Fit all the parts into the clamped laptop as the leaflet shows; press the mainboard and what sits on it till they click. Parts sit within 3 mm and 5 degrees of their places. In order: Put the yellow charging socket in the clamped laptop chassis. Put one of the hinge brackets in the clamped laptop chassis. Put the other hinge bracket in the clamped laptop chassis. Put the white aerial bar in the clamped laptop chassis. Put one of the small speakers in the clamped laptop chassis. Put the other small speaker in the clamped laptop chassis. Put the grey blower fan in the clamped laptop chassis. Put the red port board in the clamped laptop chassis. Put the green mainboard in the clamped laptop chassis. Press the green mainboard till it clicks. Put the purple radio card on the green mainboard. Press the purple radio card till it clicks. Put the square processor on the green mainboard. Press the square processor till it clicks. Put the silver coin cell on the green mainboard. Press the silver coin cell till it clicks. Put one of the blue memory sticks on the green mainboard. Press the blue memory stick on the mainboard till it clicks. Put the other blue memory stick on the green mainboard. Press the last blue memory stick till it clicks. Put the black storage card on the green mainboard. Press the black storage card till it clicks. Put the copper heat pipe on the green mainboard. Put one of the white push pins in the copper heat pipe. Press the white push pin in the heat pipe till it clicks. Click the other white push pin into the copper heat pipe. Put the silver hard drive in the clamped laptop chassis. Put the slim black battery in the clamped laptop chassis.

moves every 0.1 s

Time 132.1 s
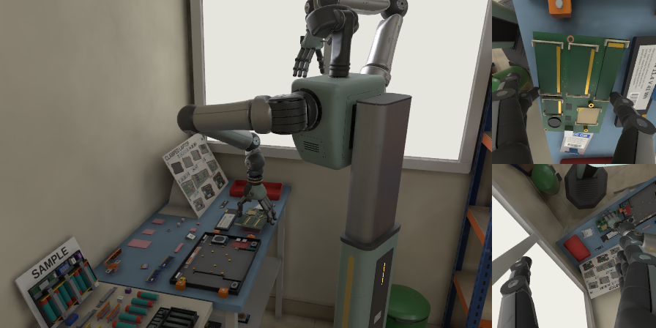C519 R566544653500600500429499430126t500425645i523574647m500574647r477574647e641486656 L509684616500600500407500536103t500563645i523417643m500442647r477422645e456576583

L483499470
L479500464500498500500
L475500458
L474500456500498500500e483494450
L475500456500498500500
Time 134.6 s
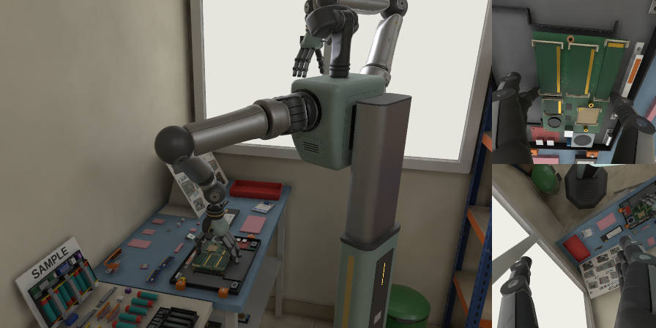C519 R565544653500600500429500430126t500425645i523574647m500574647r477574647e641486655 L474689556499600501404498527103t500563645i523417643m500442647r477422645e455572497

hold
L501501499500500499500
L501503499
L501503499
L502501500501499500500
L501500500
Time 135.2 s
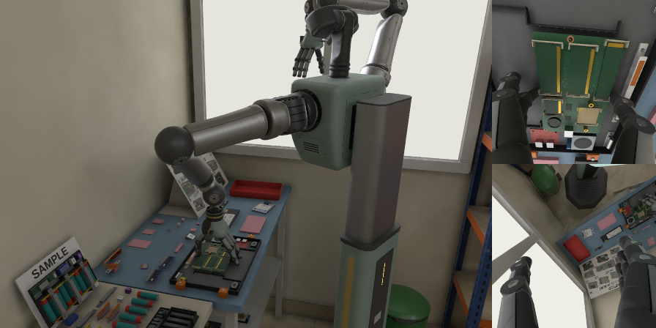C519 R565544653500600500429500430126t500425645i523574647m500574647r477574647e641486655 L474690556500600502404499527103t500563645i523417643m500442647r477422645e455573497

L501499500500500500500
L501499500
hold
Lt500482502m500525500
Lt500494501m500509501
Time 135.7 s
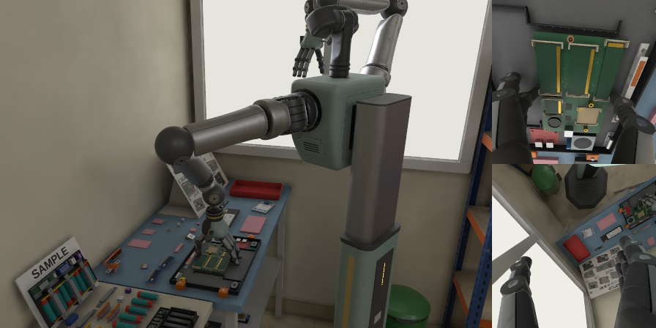C519 R565544653500600500429500430126t500425645i523574647m500574647r477574647e641486655 L474690556500600502404500527103t500563645i523417643m500442647r477422645e455573497

Lt500501500m500499500
hold
Lt500501500
Lm500500501
Lt500503500m500498500
Lm500497500
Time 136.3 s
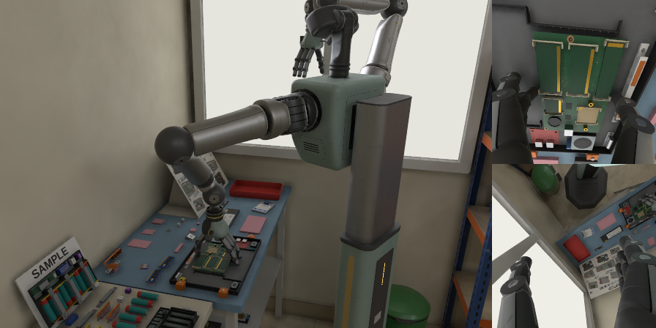C519 R565544653500600500429500430126t500425645i523574647m500574647r477574647e641486655 L474690556500600502404499527110t500567645i523417643m500439647r477422645e455573497

Li500496498m500497500r500495498
L501498500i500489493m500496500r500486492
L501495500t500499500i500489493r500482489
L501491500i500490493r500484489
L501490500i500491493r500488491
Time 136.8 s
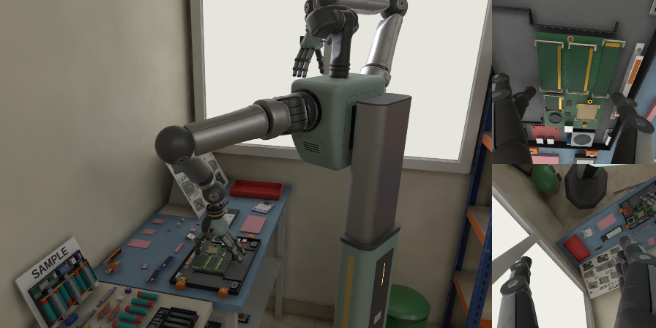C519 R565544653500600500429500430126t500425645i523574647m500574647r477574647e641486655 L474688556500600502404499527115t500567645i523405636m500434647r477404634e456572496

L501493500i500492494
Li500494495r500496496
Lr500498498
Li500498498
Lt500499500m500501500r500499499
Lt500495500m500504500
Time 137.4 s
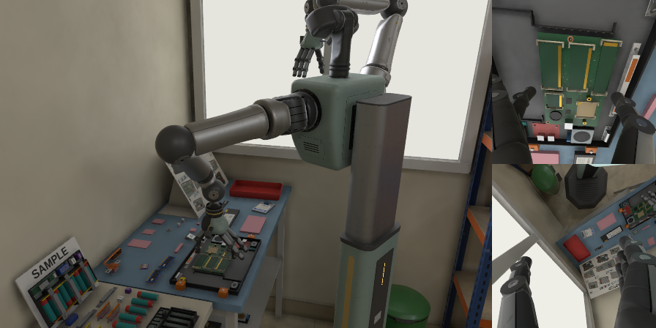C519 R565544653500600500429500430126t500425645i523574647m500574647r477574647e641486655 L474687556500600502404499527113t500566645i523399631m500435647r477398629e456572496

L501499499t500492500m500508500
L501500499t500490500m500510500
L501500499t500491500m500511500
L501500498t500493500m500511500
Lt500494500m500511499
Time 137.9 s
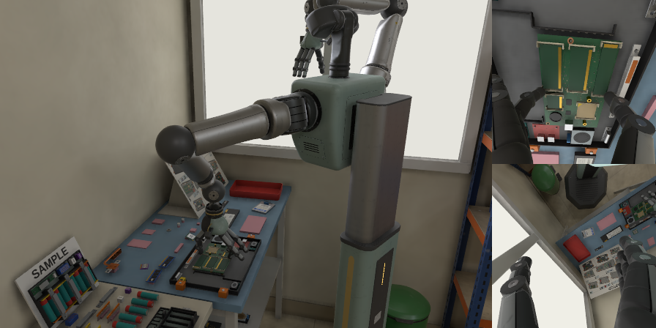C519 R565544653500600500429500430126t500425645i523574647m500574647r477574647e641486655 L474687555500600502404500527087t500555645i523399631m500450647r477398629e456572495

Lt500494500m500511495
L500499499t500493500m500498500
L500500499t500492498
L500500499499500501500t500491495
Lt500495496m500503500
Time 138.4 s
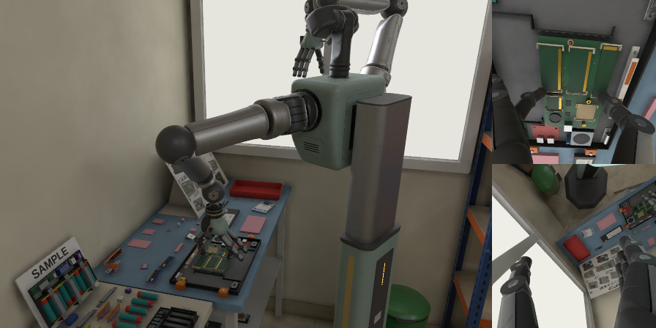C519 R565544653500600500429500430126t500425645i523574647m500574647r477574647e641486655 L474687555499600501404499527076t500544643i523399631m500450646r477398629e456572495

L501500499t500499502i500499499m500515500r500501501
L501500499t500493503i500502501m500526496r500503503
L500500498t500483501i500505504m500534490r500505504
Lt500481498i500506505m500527488r500506505
L501500499i500505503m500513492r500506505
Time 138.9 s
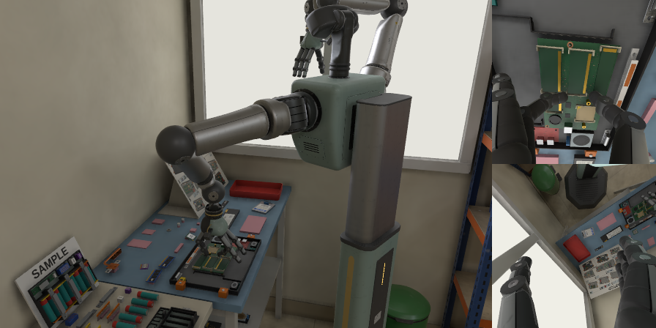C519 R565544653500600500429500430126t500425645i523574647m500574647r477574647e641486655 L473687554499600501404499527025t500529643i523407637m500486636r477403633e457572495

L501500499t500508499i500495496m500489495r500495496
Lt500505493m500484496
L501499499t500505489i500491492m500483497
L501500499t500505493i500494494m500486503
L501502499t500509501m500488508
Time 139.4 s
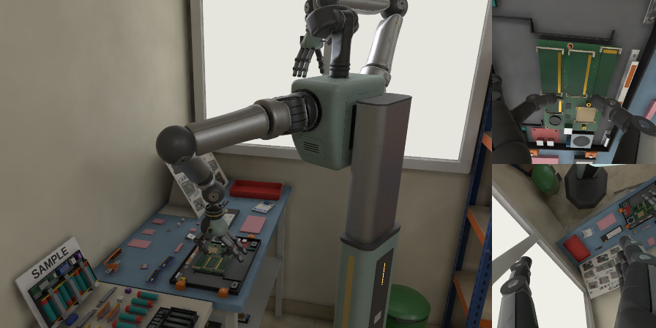C519 R565544653500600500429500430126t500425645i523574647m500574647r477574647e641486655 L473688554499600501404499527045t500532634i523400631m500469633r477398629e457572495

L501504499i500497498
L501505500t500506504i500499500
L501505501
L501509500t500503502i500501501
L501516500t500501500m500500501
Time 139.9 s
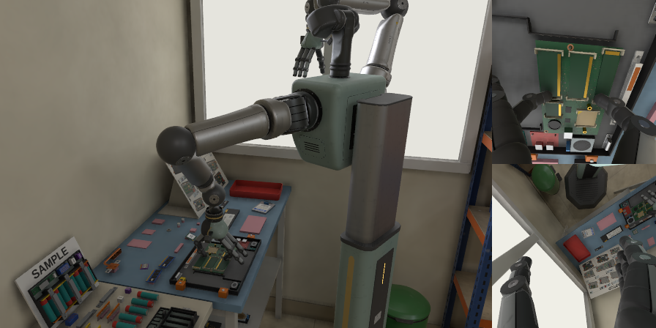C519 R566544653499600500429499430126t500425645i523574647m500574647r477574647e641486655 L474690554499600501404498527060t500539637i523398629m500461638r477397629e456572496

L500516500t500501500
L500515500499500499500m500500503
Lt500502502m500499504
Lt500502503m500499505
L499512500t500499501m500504500
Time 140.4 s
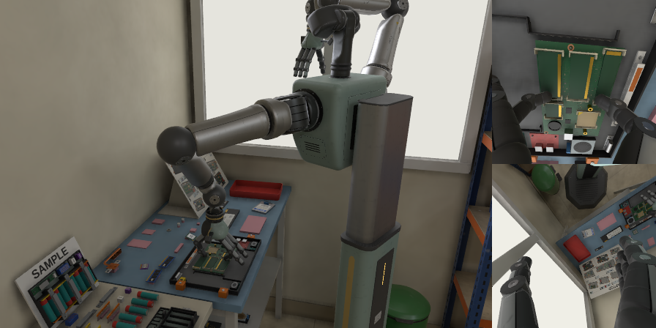C519 R566544653499600500429499430126t500425645i523574647m500574647r477574647e641486656 L474690554499600501404499527061t500540635i523398629m500461637r477397629e456573496

L500504500t500494495m500507494
L498496500t500491494m500511494
L492492499t500489495m500506496
L484492498m500504498
L476496497500498499500m500504500
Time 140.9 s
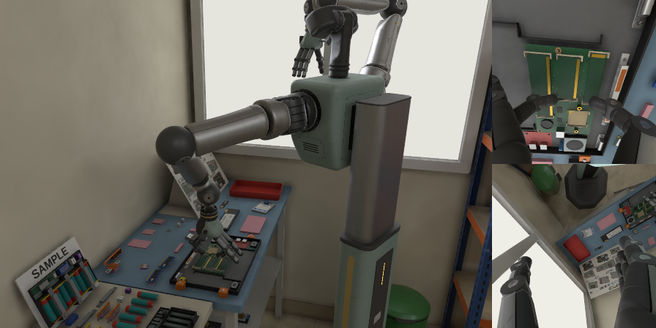C519 R565544653500600500429500430126t500425645i523574647m500574647r477574647e641486655 L469689553499600500404499527041t500529629i523398629m500470631r477397629e457572495

L467498496500496499500t500503504i500501501m500508497r500502502
L460499496500495499500t500507503i500500499m500501500r500499500
L454500496500494499500t500503500m500500501
L451501495500494500500t500499498i500499499m500499501
L452500495500494500500t500497498
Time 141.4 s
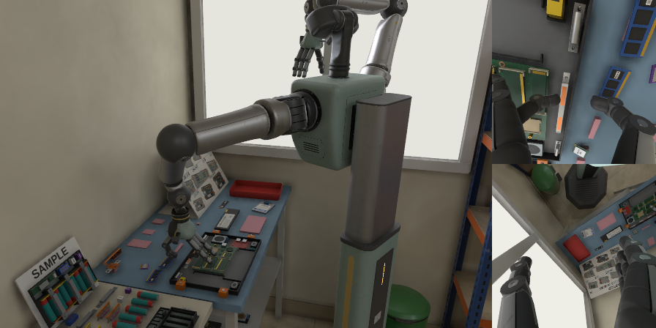C519 R565544653500600500429500430126t500425645i523574647m500574647r477574647e641486655 L444689550502600501401501517040t500532630i523400632m500474631r477398630e458570493

L452499495500494499500e492498513
L453499495499495499500t500498499r500499499
L457499496500495500500t500497500i500497497
L463501496500495500500
L469501497500496500500
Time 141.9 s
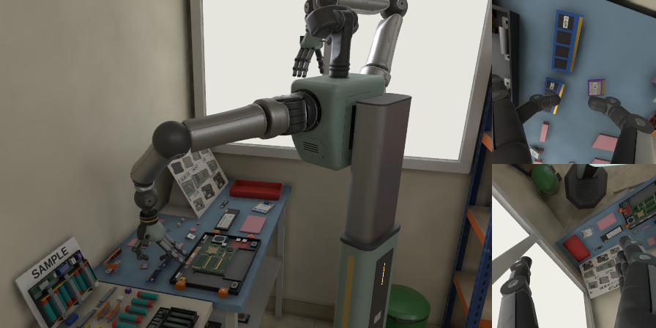C519 R565544653500600500429500430126t500425645i523574647m500574647r477574647e641486655 L421689547504600501400504507036t500528629i523399631m500474631r477398630e454570500

L475501497499497500500i500497497
L483504497
L491507499500499501500
L497505500
hold
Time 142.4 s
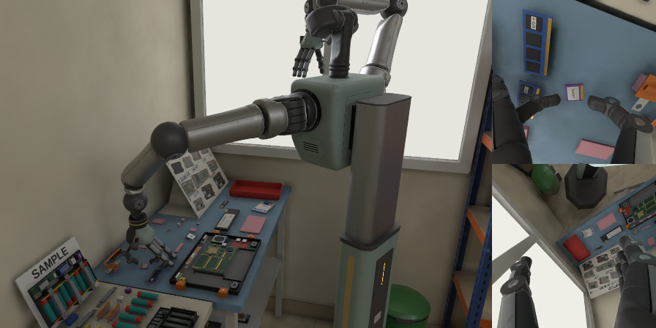C519 R565544653500600500429500430126t500425645i523574647m500574647r477574647e641486655 L414691547503600500400503504036t500528629i523400631m500474631r477399630e452572505

hold
hold
L501503499
L502507499
L502507499
L501504499
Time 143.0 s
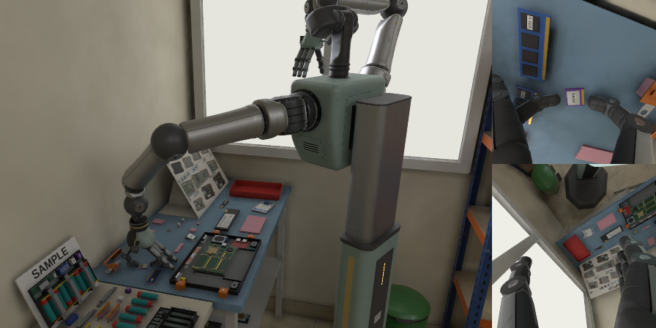C519 R565544653500600500429500430126t500425645i523574647m500574647r477574647e641486655 L414694546503600500400503504036t500528629i523400631m500474631r477399630e451573506

L501502500
hold
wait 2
Lt500499500i500498498m500502500r500499499
Lt500496500m500505500
hold
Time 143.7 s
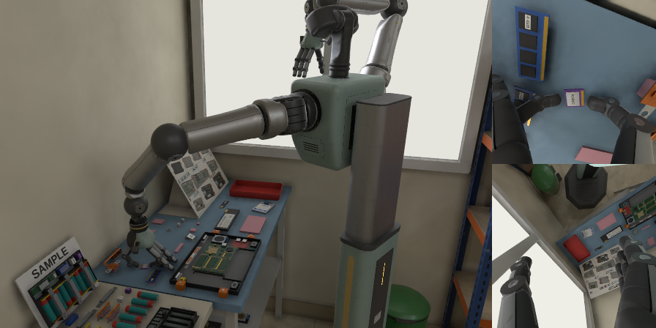C519 R565544653500600500429500430126t500425645i523574647m500574647r477574647e641486655 L414695546503600500400503504033t500527629i523400632m500476630r477399631e451573506

Lt500496500m500505500
Lt500497500m500505500
Lt500497500m500505500
Lt500497500m500505500
Lt500497500m500505500
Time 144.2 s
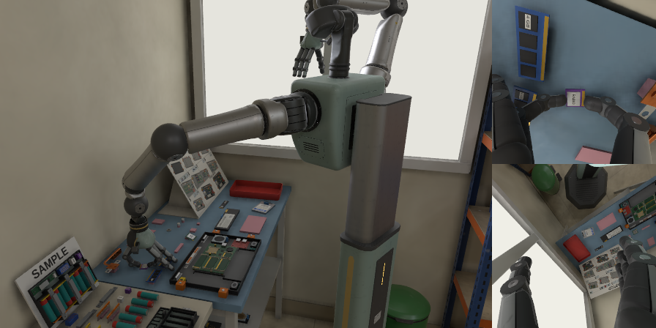C519 R565544653500600500429500430126t500425645i523574647m500574647r477574647e641486655 L414695546503600500400503504021t500522629i523400632m500483631r477399631e451573506

Lt500496500m500505500
Lt500499499m500503498
Lt500498498i500500499m500506496r500501501
Lt500496497i500504503m500508495r500505504
Lt500496498i500506505m500507496r500508506
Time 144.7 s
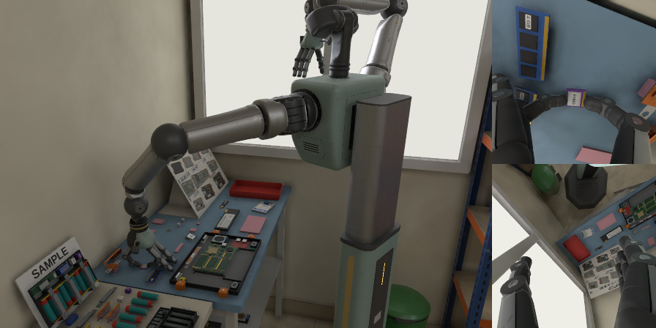C519 R565544653500600500429500430126t500425645i523574647m500574647r477574647e641486655 L414695546503600500400503504020t500522628i523405635m500484631r477402633e451573506

Lt500495498i500505504m500508496r500507505
Li500505503r500507505
Li500505503r500507504
hold
Li500507504r500507504
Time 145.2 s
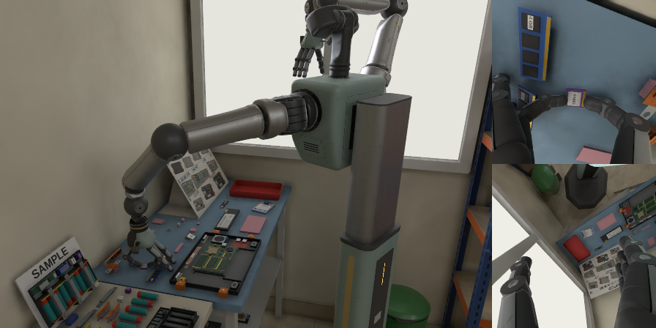C519 R565544653500600500429500430126t500425645i523574647m500574647r477574647e641486655 L414695546504600500400504504020t500522629i523407637m500484631r477408637e451573506

hold
hold
Li500507504r500507504
L499498500
L499495500
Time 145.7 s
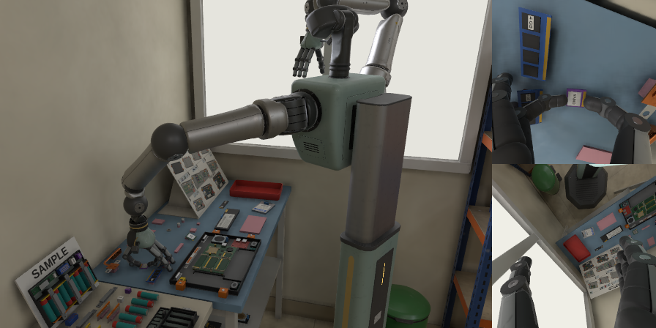C519 R565544653500600500429500430126t500425645i523574647m500574647r477574647e641486655 L414694546504600500400504504020t500522629i523411639m500484631r477411639e451573506

L500491500i500507504r500507504
L500487500i500507504
L500482500i500507503r500506503
L501480500i500506503r500505503
L502487500t500495498r500504502
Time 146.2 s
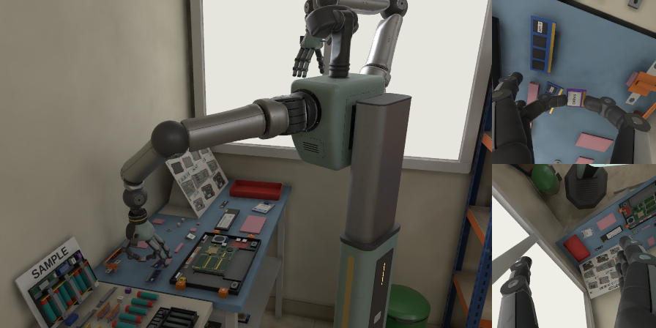C519 R565544653500600500429500430126t500425645i523574647m500574647r477574647e641486655 L414687546503600501400503504020t500522629i523421644m500484631r477418643e452570503

Lr500504502
L501499500
hold
L502498501
L509496502
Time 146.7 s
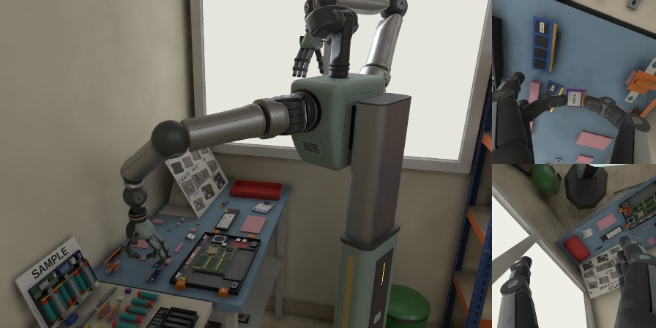C519 R565544653500600500429500430126t500425645i523574647m500574647r477574647e641486655 L414686546503600500400503504020t500522629i523422645m500484631r477421644e453570502

L518494503499501500500
L529495504499502500500
L537497505500503500500
L543498507500504500500
L548499508500505499500
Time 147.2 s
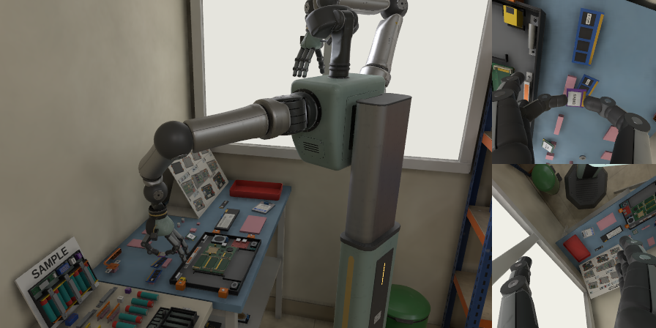C519 R565544653500600500429500430126t500425645i523574647m500574647r477574647e641486655 L432685550503600499400503509020t500522629i523422645m500484631r477421644e455569497

L552499508500505499500
L551499508500505499500
L552499509500505499500e499499500
L552499509500505499500
L550498508500505499500
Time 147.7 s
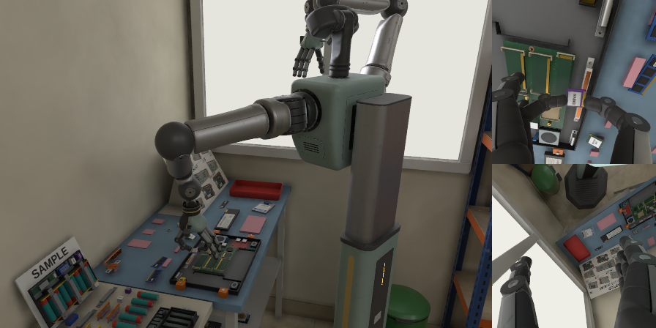C519 R565544653500600500429500430126t500425645i523574647m500574647r477574647e641486655 L460685555504600499402505519020t500522629i523422645m500484631r477421644e456569495

L551499507499505499500
L546499507500504499500
L542500507500504499500
L535502505500503499500
L527505504500503499500
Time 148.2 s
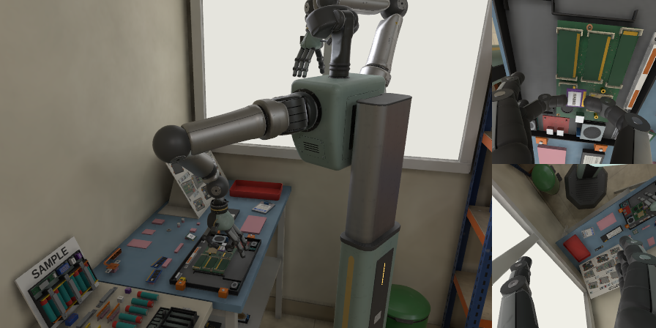C519 R565544653500600500429500430126t500425645i523574647m500574647r477574647e641486655 L481686559506600498404506526020t500522629i523422645m500484631r477421644e453573502

L516509502e495505515
L507511501500501500500e496504511
L501507500
L501503499
hold
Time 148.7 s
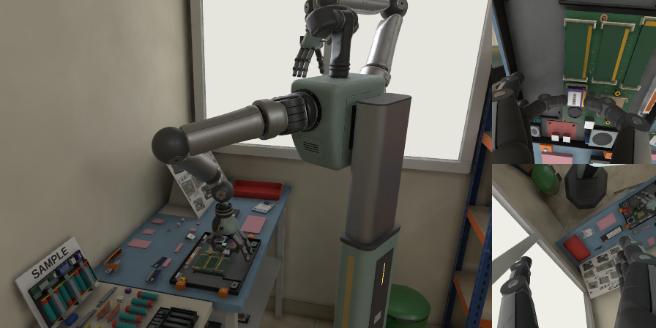C519 R565544653500600500429500430126t500425645i523574647m500574647r477574647e641486655 L484690559506600498404506527020t500522629i523422645m500484631r477421644e451575506

hold
L501501500500500501500
L501503500500500502500
L501503500
L501502499
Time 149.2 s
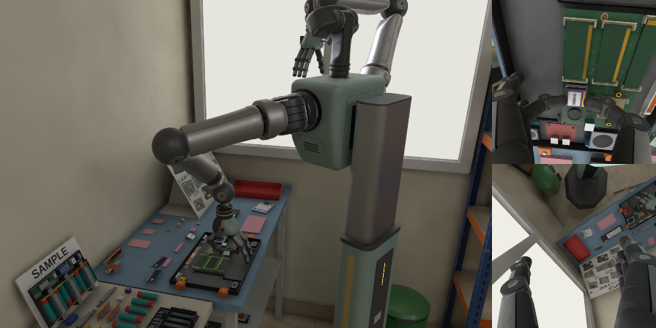C519 R565544653500600500429500430126t500425645i523574647m500574647r477574647e641486655 L484691559504600498404505527020t500522629i523422645m500484631r477421644e451576507

hold
L501500500
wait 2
Lt500496498m500506497
Lt500499499m500502499
Lt500501500m500499500
hold
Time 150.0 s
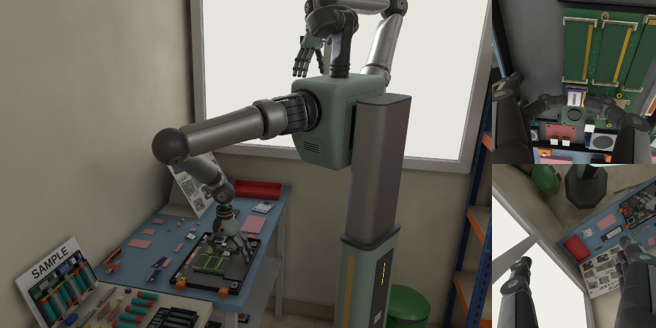C519 R565544653500600500429500430126t500425645i523574647m500574647r477574647e641486655 L484691559504600498404505527021t500522629i523422645m500484631r477421644e451576507

Lt500502500m500498500
Lt500503500i500490495m500495500r500490495
Lt500506500i500483491m500492500r500484491
Li500484490m500492500
L503499499t500503500i500490494r500483489
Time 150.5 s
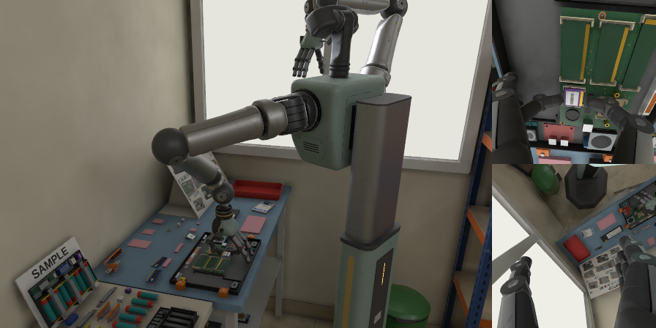C519 R565544653500600500429500430126t500425645i523574647m500574647r477574647e641486655 L483691560503600498404504527032t500527629i523414642m500476631r477414641e451576507

Li500481485r500483488
L506498498499500499500i500478481
Li500480483r500482485
Li500479481r500481483
L509496497r500481483
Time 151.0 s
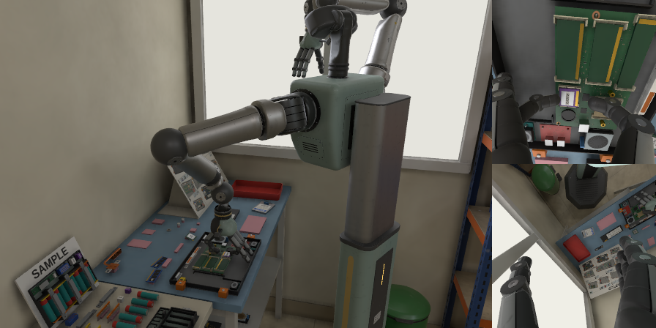C519 R565544653500600500429500430126t500425645i523574647m500574647r477574647e642486655 L482692560502600498404502527036t500528628i523408638m500474631r477408638e451576508

L510493497i500480481r500479480
L511490496i500480481r500479479
L510488496i500487487
L503492499i500500499r500494493
L500497500i500504504r500502502
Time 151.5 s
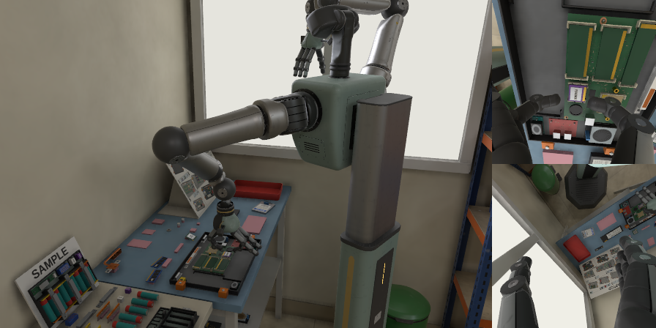C519 R566544652499600500429499430126t500425645i523574647m500574647r477574647e642486655 L485688559504600497404504527036t500528628i523393624m500474631r477392624e452575506

Lr500503503
Lr500502502
Li500499499
hold
Lt500496501i500499499m500504500r500500499
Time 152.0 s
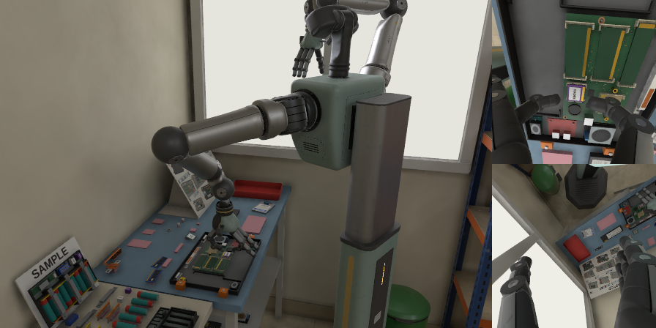C519 R565544653500600500429500430126t500425645i523574647m500574647r477574647e641486655 L484688559504600497404505527036t500528628i523398630m500474631r477398630e451575506

L501500500500500499500t500493501i500499499m500507500
L500501501500500498500t500490500m500510500
L500501501500500498500t500490500m500511500
L500500501500500498500t500491500m500505500
Lt500497500
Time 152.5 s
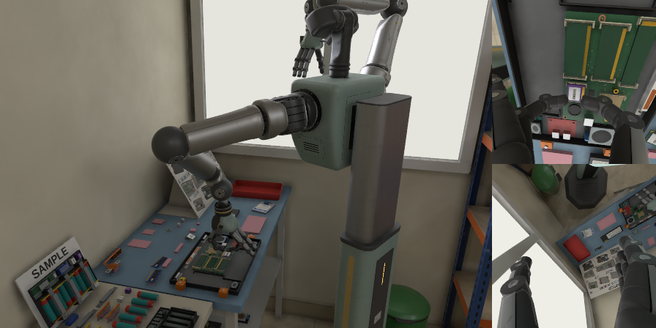C519 R565544653500600500429500430126t500425645i523574647m500574647r477574647e641486655 L484688560507600497404508527014t500517630i523399630m500485631r477402633e451575506

L501500500500500498500t500502498i500500499m500504498r500497497
L501501500500500498500t500502499i500499499m500502500r500496496
L500502500t500498500i500498498m500502500
L501505500t500499500m500501500
L501506500t500497499i500499499m500505498r500497497
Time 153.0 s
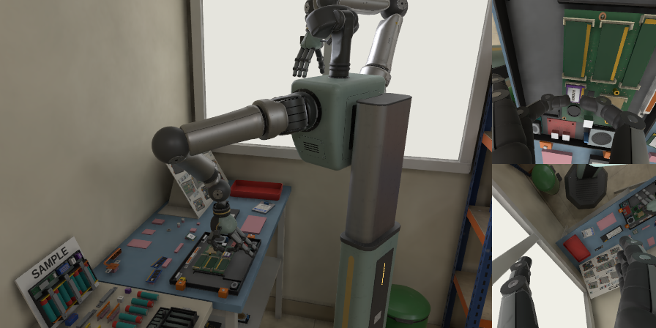C519 R565544653500600500429500430126t500425645i523574647m500574647r477574647e641486655 L484690560509600497404510527011t500516629i523401632m500488630r477402634e451575506

L501505500t500497500i500497497m500501500r500495496
L501508499t500498499i500497497m500502499
L502515499t500498500m500498501
L502517499i500497498r500497497
Lt500502503i500496496m500497503
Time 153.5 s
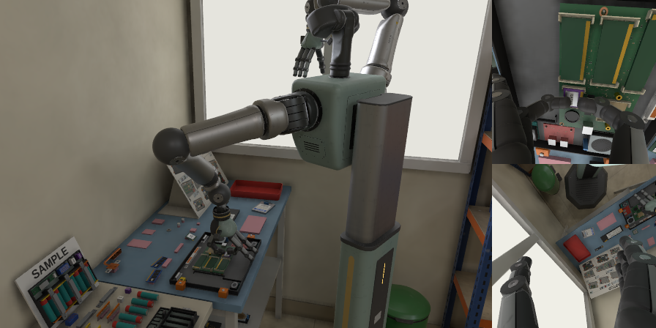C519 R566544653499600500429499430126t500425645i523574647m500574647r477574647e641486656 L483693560509600498404509527007t500513625i523401632m500488627r477399631e451576507

R499500500 Lt500502504i500498498m500501503r500499499
Lt500500503i500503502m500504502r500501501
Li500506505m500505501r500505504
L503507498t500499503i500506505r500508506
L503496498i500506505
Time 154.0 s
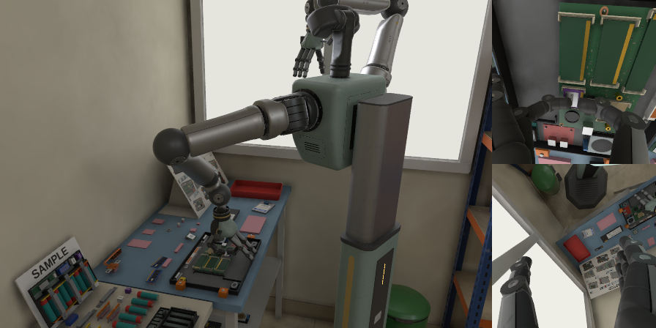C519 R566545653500600500429499430126t500425645i523574647m500574647r477574647e641486656 L483693560509600498404509527005t500514624i523401632m500491626r477401633e451577507

L499490502499498499500i500506505
L492489508500495500500t500501503i500494495m500495504r500493494
L485491515499489501500
L478495522498479502500e493497518
L472496528498471503500e492497522
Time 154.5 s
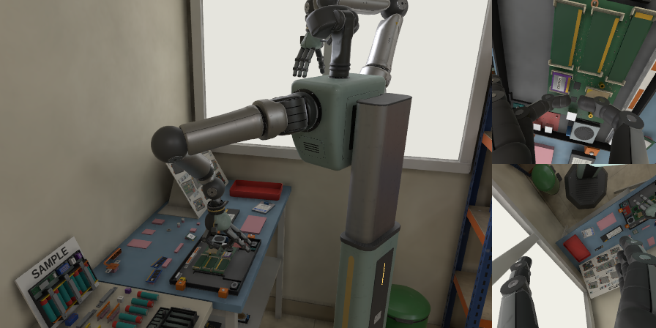C519 R566544652500600500429500430126t500425645i523574647m500574647r477574647e641486655 L477689566509600498401509509008t500514628i523399630m500488630r477398630e450575510

L467496532498466504500e492497523
L465496534498463504500
L464496534499462504500
L466496532500464504500
L469496529500467504500
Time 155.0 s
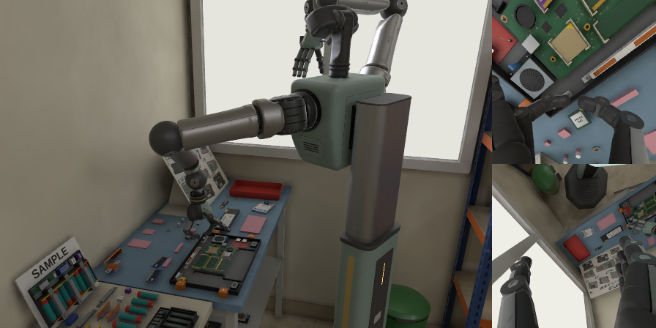C519 R565544653500600500429500430126t500425645i523574647m500574647r477574647e641486655 L457687583503600499416503445009t500515628i523398629m500487631r477397629e446575522

L473496526500471503500
L477497522500475502500
L483500517500482502500
L488502512500489502500
L494503506500495501500
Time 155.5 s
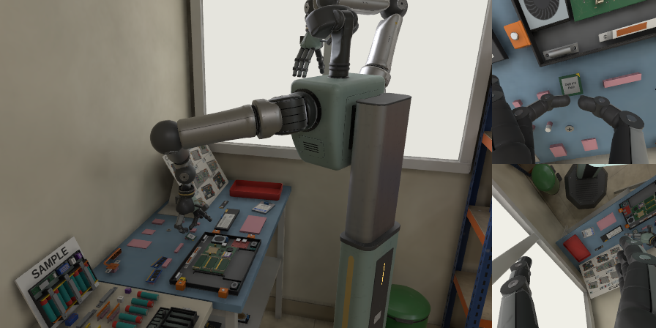C519 R565544653500600500429500430126t500425645i523574647m500574647r477574647e641486655 L445687594500600500445500417009t500515628i523398629m500487631r477397629e445577531

hold
hold
hold
hold
L500499500
